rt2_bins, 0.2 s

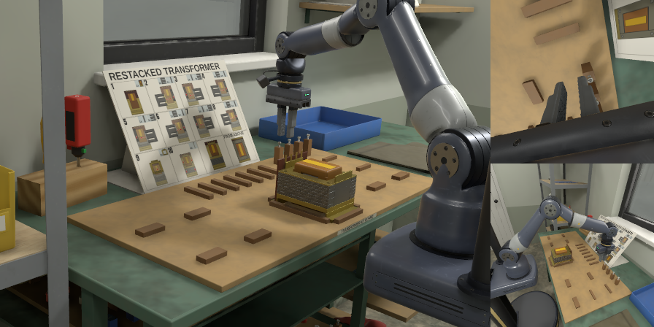R 604 -177 988, -1 1 -100, 100 0 -1, 19. Base. Camera -356 1169 1375, 60 -75 -28, -77 -64 6

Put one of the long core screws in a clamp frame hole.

0 146 121 121 128 128 128 212 128 128 128
